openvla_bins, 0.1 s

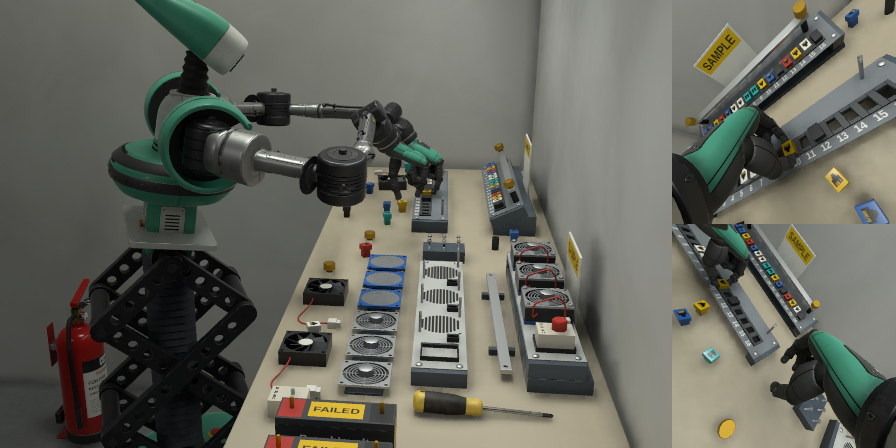R 171 -73 1963, 2 95 32, 94 -13 33, 20, tips 15 22 125, 15 72 125, 6 44 74, -10 40 66, -22 39 59. L 244 -92 2210, 1 95 32, -99 -3 12, 11, tips 15 -28 124, 15 -63 125, 7 -45 62, -10 -43 56, -22 -42 51. Base. Camera 1509, -1 -95 -31

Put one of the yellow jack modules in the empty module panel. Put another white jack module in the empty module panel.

124 130 123 127 100 119 54 128 128 128 128 128 128 128 128 128 128 128 128 128 128 128 123 123 124 128 128 128 33 128 129 128 128 126 128 128 128 128 128 128 128 128 128 128 128 128 128
